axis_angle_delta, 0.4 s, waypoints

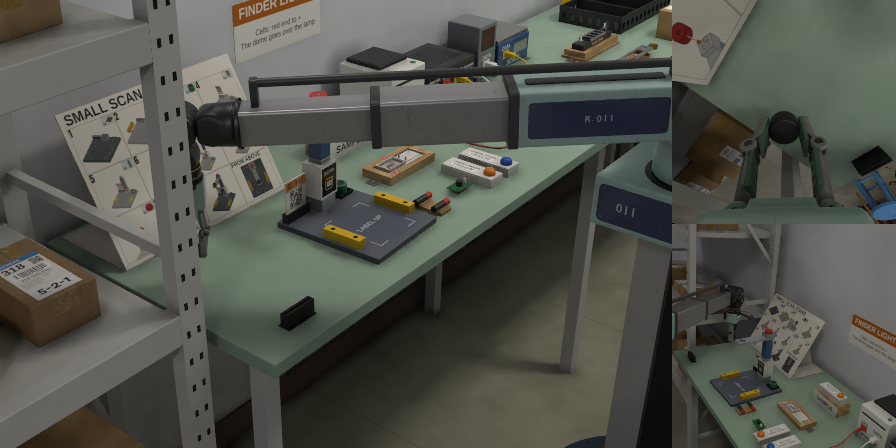R 576 -661 72, 0 0 -100, -70 72 0, 36. Base. Camera 1519 478 926, -66 -57 -49, -64 76 -1

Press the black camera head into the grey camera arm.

position: -12.9 4.8 9.3; rotation: 0.01 0.18 0.98 1.6; gripper: 0.0
